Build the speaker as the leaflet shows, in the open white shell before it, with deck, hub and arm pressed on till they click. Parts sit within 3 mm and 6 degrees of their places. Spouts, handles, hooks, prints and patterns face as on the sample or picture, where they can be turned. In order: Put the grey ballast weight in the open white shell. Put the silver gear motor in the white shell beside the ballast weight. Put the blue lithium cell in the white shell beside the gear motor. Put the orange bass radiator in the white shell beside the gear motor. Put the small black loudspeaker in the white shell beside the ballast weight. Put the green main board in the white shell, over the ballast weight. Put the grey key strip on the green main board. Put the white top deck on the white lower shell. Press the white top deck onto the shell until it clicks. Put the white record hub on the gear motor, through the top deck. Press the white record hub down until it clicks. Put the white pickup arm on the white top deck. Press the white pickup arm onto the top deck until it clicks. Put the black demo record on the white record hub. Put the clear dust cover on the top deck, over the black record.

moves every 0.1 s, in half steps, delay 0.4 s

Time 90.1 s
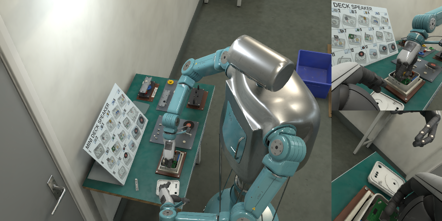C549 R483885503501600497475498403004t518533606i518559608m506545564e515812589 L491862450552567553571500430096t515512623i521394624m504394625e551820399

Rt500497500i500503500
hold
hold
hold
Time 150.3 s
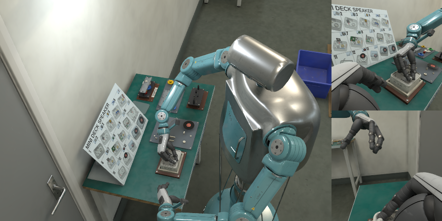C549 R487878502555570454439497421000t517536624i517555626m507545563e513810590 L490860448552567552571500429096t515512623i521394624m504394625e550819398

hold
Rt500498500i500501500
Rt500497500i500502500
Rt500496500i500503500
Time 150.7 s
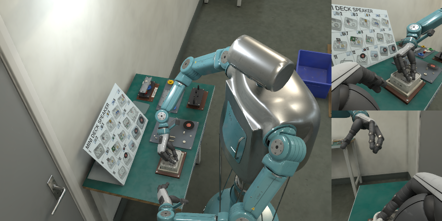C549 R487878502555570454439497421000t517536624i517555626m507545563e513810590 L490860448552567552571500429096t515512623i521394624m504394625e550819398

Rt500495500i500504499
Rt500495500
Rt499495501
Rt499495501
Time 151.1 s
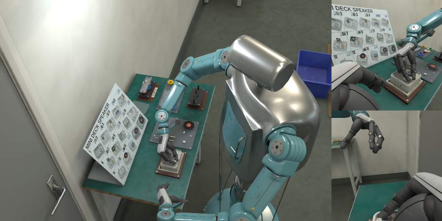C549 R487878502555570454439497421001t517534624i517557626m507545563e513810590 L490860448552567552571500429096t515512623i521394624m504394625e550819398

R500496500
R500488500
R500484500
R500482500t500502500i499502500m500499503
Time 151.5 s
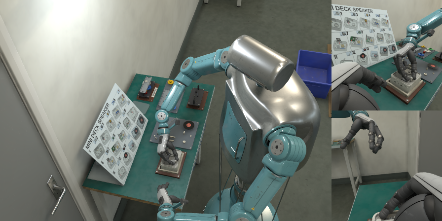C549 R487878502555570454439497421006t517531624i517561625m507545563e513810590 L490860448552567552571500429096t515512623i521394624m504394625e550819398

R500486500t499504500i499501500m500499507
Rm500500505
Rm500500503
Rm500500502
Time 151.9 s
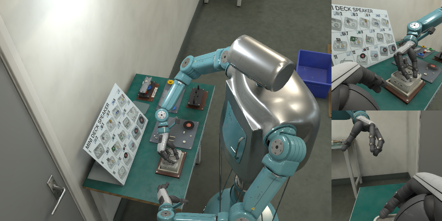C549 R487875502555570455439497421010t516528624i517561625m507545563e513809591 L490860448552567552571500429096t515512623i521394624m504394625e550819398

Rm500500506
R501498498502500505500t500505500i500496500
R501498498509500512500
R503498499515500516500t499505500i500495500
R503498499520500522500t499505500i500495500
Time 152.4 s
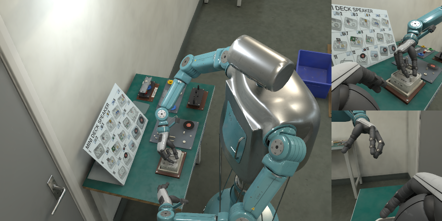C549 R487874502555570454439497421006t516531624i516562625m507543571e513808592 L490860448552567552571500429096t515512623i521394624m504394625e550819398

R503496497521500524500t499505500i500495500
R505494498519500524500t500505500i501495500
R506494496519500524500i500496500
R506496496521500524500t501505498i501495498m500500499
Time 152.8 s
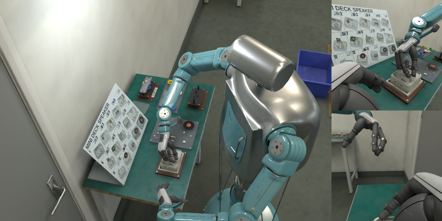C549 R488874501549578460439498421000t515536624i516558626m507544574e511805593 L490860448552567552571500429096t515512623i521394624m504394625e550819398

R506498496522500527500t501508497i501492497m500500497
R503498497522500529500i502492497
R501498496522500529500t501504499i501495499m500500497
R501498496523500530500m500500497
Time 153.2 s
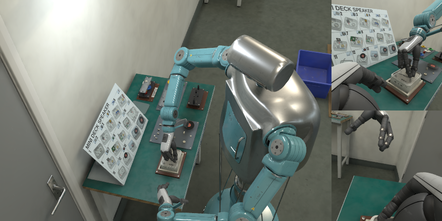C549 R488874501532591475440499420000t515541625i516553626m507544574e507798595 L490860448552567552571500429096t515512623i521394624m504394625e550819398

R504498495522500527500t500504499i500496499m500500497
R503498497517500523500
R501500496511498517500
Rt501504499
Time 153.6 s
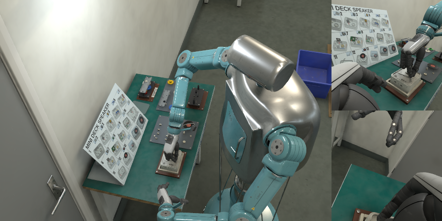C549 R488873501514598488440499420000t515541624i517552626m507544571e510802594 L490860448552567552571500429096t515512623i521394624m504394625e550819398

R502500501504500501500
R502500501i501497499
R500500500500500500500
Rt500504498
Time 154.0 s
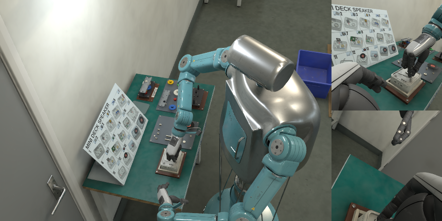C549 R488873501500600499440499420000t515541624i516552626m507544569e511807591 L490860448552567552571500429096t515512623i521394624m504394625e550819398

hold
R500498500t500503499
R500484500t500499499i500501499m500500501
R500472500501496503500t500493500i499507500m500500504
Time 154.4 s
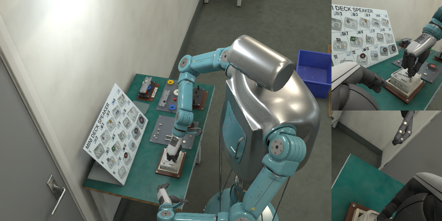C549 R488873501500600500440500420000t515541624i517552626m507544569e511807591 L490860448552567552571500429096t515512623i521394624m504394625e550819398

R496480501504486506500t500490500i498511500m500500506
R489494502507476511500
R488502504508472513500i499505500
R488504504509470516500
R488506504507470515500
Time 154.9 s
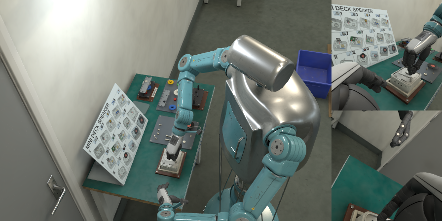C549 R488870501499600500441499419000t515539624i517554625m507544570e510806592 L490860448552567552571500429096t515512623i521394624m504394625e550819398

R488506504507470515500
R488506504505470517500t500501500
R490508503504472514500
R493514502503480510500
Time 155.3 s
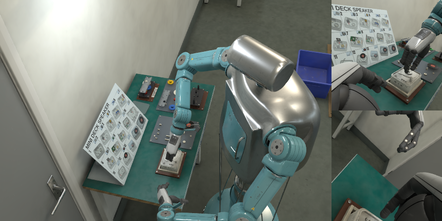C549 R485870502487599505460500408007t515531624i515562625m507544575e507802592 L490860448552567552571500429096t515512623i521394624m504394625e550819398

R497520501502490505500
R498514499
hold
hold
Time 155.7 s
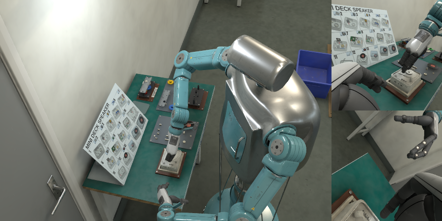C549 R482871502476597505480500402006t515531624i515562625m507544575e506800592 L490860448552567552571500429096t515512623i521394624m504394625e550819398

R500502500
R500508500
R499516502
R501516503500502500500
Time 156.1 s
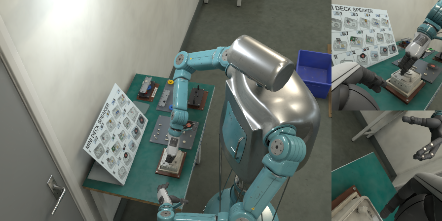C549 R482874502474597505483500402006t515532624i515562625m507544575e506801591 L490860448552567552571500429096t515512623i521394624m504394625e550819398

R501512503498508499500
R501506504498514499500
R502504507500518500500
R504500508500520500500
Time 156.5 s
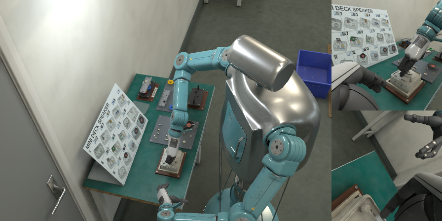C549 R482876503474597505482500402006t515532624i515562625m507544575e506802591 L490860448552567552571500429096t515512623i521394624m504394625e550819398

R504500506499520502500
R504500506499520502500e511510500
R502500507500520500500
R502500507500518500500
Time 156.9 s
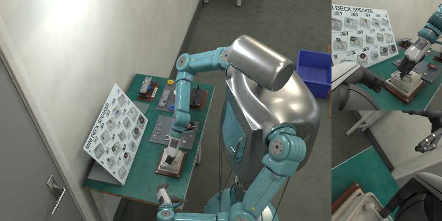C549 R483877504476597507470500405006t515532624i515562625m507544575e510805591 L490860448552567552571500429096t515512623i521394624m504394625e550819398

R502500505500514500500
R502496501500508500500
R499492497t500498501
R499484497t500499501
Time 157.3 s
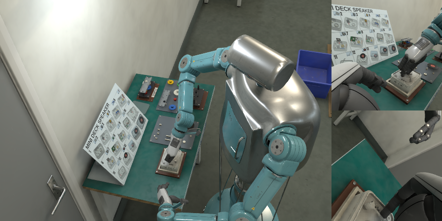C549 R483877506476597510457499410005t515533624i515562625m507544575e512807591 L490860448552567552571500429096t515512623i521394624m504394625e550818398

R499478497
R500484500
hold
hold
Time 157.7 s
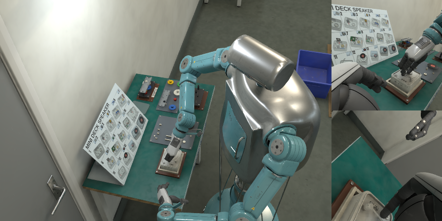C549 R483876505477597511454499411006t515532624i515562625m507544575e512808591 L490860448552567552571500429096t515512623i521394624m504394625e550818398

hold
R503498497499504496500t500506499i500496500
R506496494495508490500
R510494489491512484500t500506500i500496500
R515494488488516481500t500504500i500495500
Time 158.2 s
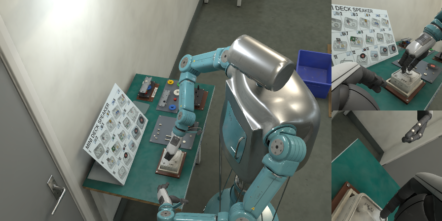C549 R483873505477597511454499411006t515532625i515562625m507544575e512807592 L490860448552567552571500429096t515512623i521394624m504394625e550818398

R515496486486516480500t500503500
R515498488486516480500t500504500i500495500
R512502491491512484500t500504500i501495500
R508508494493508491500t501502499i501496499m500500499
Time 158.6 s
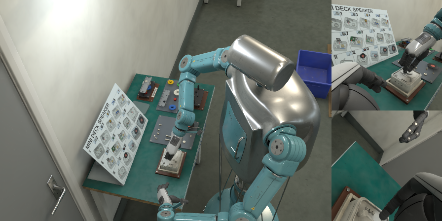C549 R485873504484598509449500414000t515537624i516559626m507544575e511807591 L490860448552567552571500429096t515512623i521394624m504394625e550818398

Rt501507498i502491497m500500497
Rt501507498i501491497
Rt500505499i500495499m500500497
Rm500500497
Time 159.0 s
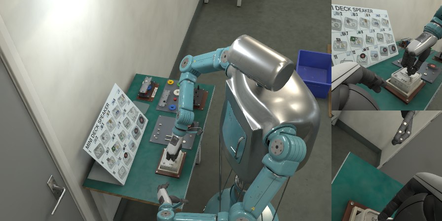C549 R488872501498600501440500420000t515541625i516554626m507544575e512808591 L490860448552567552571500429096t515512623i521394624m504394625e550818398

Ri501496499
R497492501504496501500t500501499i500499499m500500499
R495484502506490506500t500495500i499506500m500500503
R487486506510482514500t500491500i499510500m499500505
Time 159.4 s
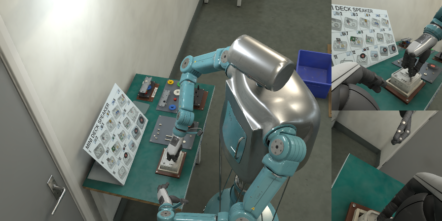C549 R489873501499600499438499421000t515541624i516552626m507544572e513808591 L490860448552567552571500429096t515512623i521394624m504394625e550818398

R482496508512476519500i499511500
R481502510513474522500m500500502
R481504510513474524500
R487512508508480518500
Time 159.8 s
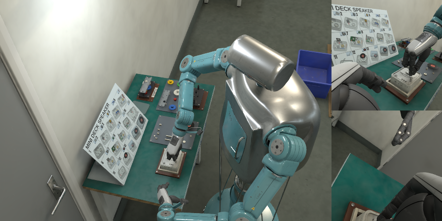C549 R488871501496600502443499418000t515538625i516552626m507544571e511807592 L490860448552567552571500429096t515512623i521394624m504394625e550818398

R492518506505488510500
R499514502
R500506500
R500502500500500500500
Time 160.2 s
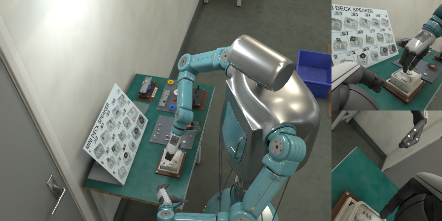C549 R483871504479597509459500409006t515532625i516562626m506544574e510805592 L490860448552567552571500429096t515512623i521394624m504394625e550818398

R500500500
hold
R501508498
R500516500
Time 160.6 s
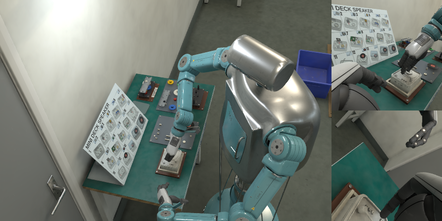C549 R483874504476597510462500408006t515532625i516562626m507544574e510806592 L490860448552567552571500429096t515512623i521394624m504394625e550818398

R500516500500502500500
R501512503500504500500
R502508505500508500500
R504502508500510500500
R504500508500510500500
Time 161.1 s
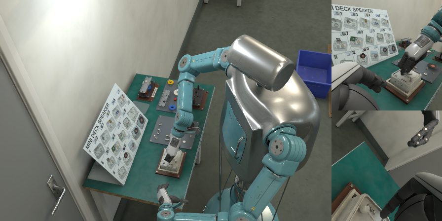C549 R483875504476597510462500407006t515532625i516562626m507544574e511807591 L490860448552567552571500429096t515512623i521394624m504394625e550818398

R502500505500508500500
R499498502
R499492497500502500500
R499482497t500498500
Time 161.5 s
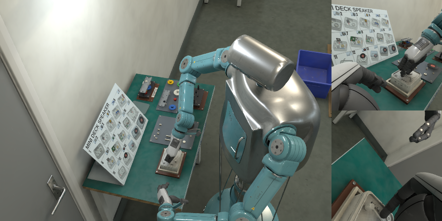C549 R483877505476597511457500410006t515532625i516562626m507544574e512808591 L490860448552567552571500429096t515512623i521394624m504394625e550818398

R500476500t500499500
R500484500
hold
hold
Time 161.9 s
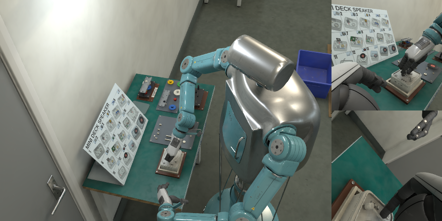C549 R483876506477597512454500411005t515533624i516562626m507544574e513809591 L490860448552567552571500429096t515512623i521394624m504394625e550818398

R500500500
Rt501503500i500498500
R503498497498504495500t500505500i500495500
R506496494495508490500t500505500e494496498
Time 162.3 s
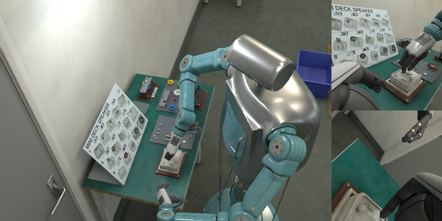C549 R483873505477597512454500411006t515532624i516562626m507544574e512808592 L490860448552567552571500429096t515512623i521394624m504394625e550818398

R512496491490512486500t500505500i500495500e496498499
R515496488488516481500t500505500i500495500
R515494488487518478500t500505500i501494500
R515494488486516480500t500505500i501494500
R512502491490512486500t500503499
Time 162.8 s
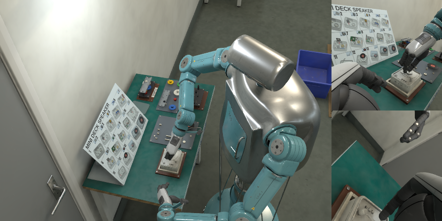C549 R484873505482598510450500413000t515536624i516558626m507544574e512807591 L490860448552567552571500429096t515512623i521394624m504394625e550818398

R508510494493508491500t500507497i501492497m500500498
Rt501505498i501494498m500500497
Rm500500497
Rt501504499m500500497
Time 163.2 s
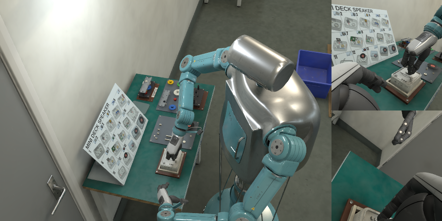C549 R488872502498600501440500420000t515541625i517553626m507544574e513808592 L490860448552567552571500429096t515512623i521394624m504394625e550818398

Rm500500497
Rt500504499i500496499
R497492501503496503500t500501499i500500499m500499500
R492484504506490506500t500495500i499506500m500500503
R487486506510484514500t500491500i499510500m500500505
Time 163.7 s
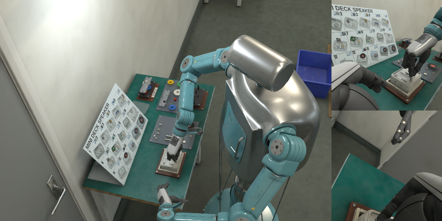C549 R489873501500600499438499421000t515541624i517552626m507544570e513809592 L490860448552567552571500429096t515512623i521394624m504394625e550818398

R483496507512476519500
R482502508513472522500
R480504508513474524500
R487512508508482518500
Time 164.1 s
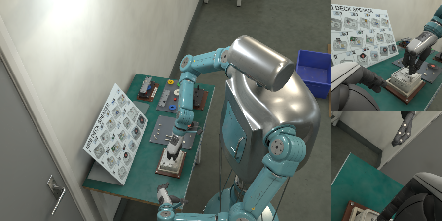C549 R488871502496600502442500418000t515538624i517552626m507543571e512808592 L490860448552567552571500429096t515512623i521394624m504394625e550818398

R492518504505488510500
R497514501
hold
hold
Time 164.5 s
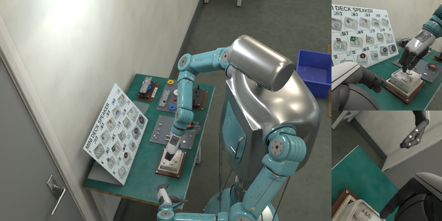C549 R483871504479597509458500409006t515532624i516562626m507544574e510806592 L490860448552567552571500429096t515512623i521394624m504394625e550818398

R500500500500500500500
hold
R501508503
R501516503
R502516505500502500500
R502512505500504500500
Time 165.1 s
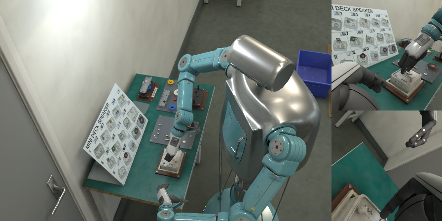C549 R483874504476597510462500408006t515532624i515562626m507544574e511806591 L490860448552567552571500429096t515512623i521394624m504394625e550818398

R502506505500508500500
R501502503500510500500
R501500503500510500500
R502500505500508500500
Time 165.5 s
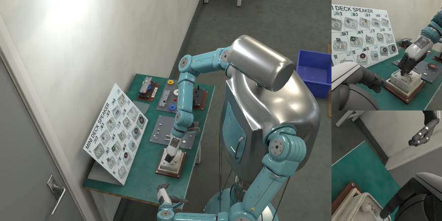C549 R483876505476597510461500408006t515532624i515562626m507544574e512807592 L490860448552567552571500429096t515512623i521394624m504394625e550818398

hold
R501500503500502500500
hold
Rt500498501
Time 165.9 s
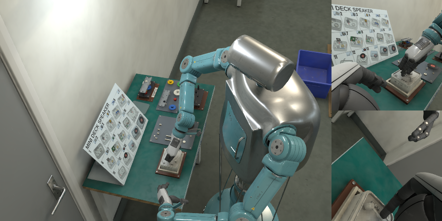C549 R483877506477597511456500410006t515532624i515562626m507544574e513809591 L490860448552567552571500429096t515512623i521394624m504394625e550818398

Rt500497501
hold
hold
R499498497500496500500
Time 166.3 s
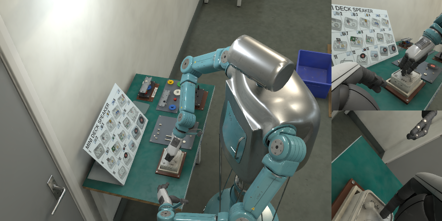C549 R483877506477597512454500411004t515533624i515562626m507544574e513809592 L490860448552567552571500429096t515512623i521394624m504394625e550818398

R497492497500492500500t500496501
R497484497500492500500
R499478497t500499500
R500484500t500501500
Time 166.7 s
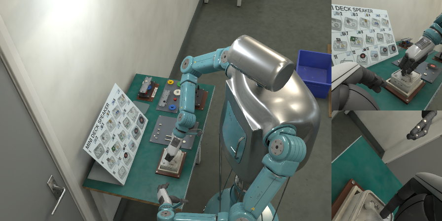C549 R483877506477597512454500411005t515533624i515562626m507544574e513809592 L490860448552567552571500429096t515512623i521394624m504394625e550818398

Rt500502499
hold
hold
R503498497498504495500t500505500i501494500
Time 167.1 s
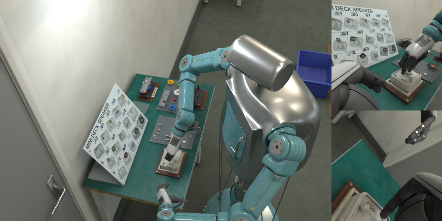C549 R483874505476597511458500409008t515530625i515562626m507544574e512807592 L490860448552567552571500429096t515512623i521394624m504394625e550818398

R506498494495508490500t500504500
R512496489493512485500t500504500i501493499
R515496488490516481500t500504500i501493499
R515494486487518478500t499504500i500494500e498498499
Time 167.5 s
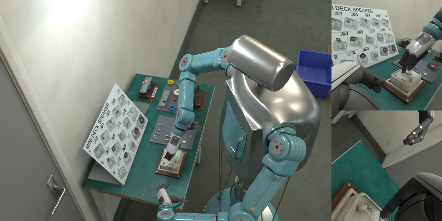C549 R483873505478597510457500410005t515532624i516561626m507544574e512807592 L490860448552567552571500429096t515512623i521394624m504394625e550818398

R515496488487516478500t500504500
R512502491491512484500t500504500
R508508494494508492500t500505500
R503508497497504497500t501504499i501495499
